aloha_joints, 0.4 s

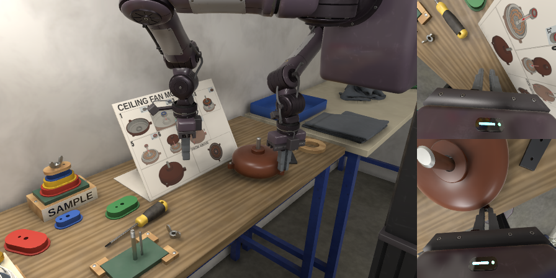R joints 68 22 -117 106 -61 -29 15, 289 -59 53, 0 0 -100, -40 -92 0, 8. L joints 91 41 -123 99 -58 -4 20, 453 208 132, 0 -1 -100, 81 -59 1, 13. Torso joints 923. Base. Camera -215 796 577, 64 -65 -41, -71 -70 1
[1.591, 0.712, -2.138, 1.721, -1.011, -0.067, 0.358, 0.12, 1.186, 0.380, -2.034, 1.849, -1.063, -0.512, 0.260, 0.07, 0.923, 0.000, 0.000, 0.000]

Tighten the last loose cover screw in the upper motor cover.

[1.592, 0.713, -2.138, 1.721, -1.012, -0.066, 0.358, 0.12, 1.223, 0.365, -2.076, 1.857, -1.037, -0.487, 0.073, 0.21, 0.923, 0.000, 0.000, 0.000]
